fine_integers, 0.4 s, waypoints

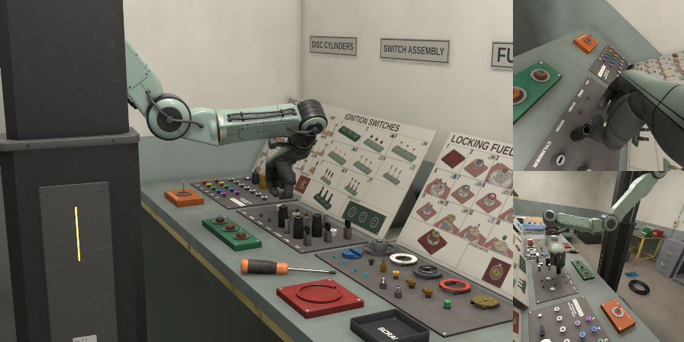R 133 -536 892, 1 1 -100, 99 10 1, 5, tips 22 39 129, 24 74 131, 7 52 90, -14 49 80. Base. Camera -1456 63 1347, 92 -31 -22, -32 -95 -1
13305,-53611,89187,21051,23318,131,495,2218,3901,12875,2408,7406,13100,747,5207,8954,-1355,4869,7962,0,0,0

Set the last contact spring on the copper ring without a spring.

14751,-55399,86692,18678,25270,74,532,2228,3862,12867,2405,7394,13092,740,5217,8976,-1353,4879,7913,16,2,-5
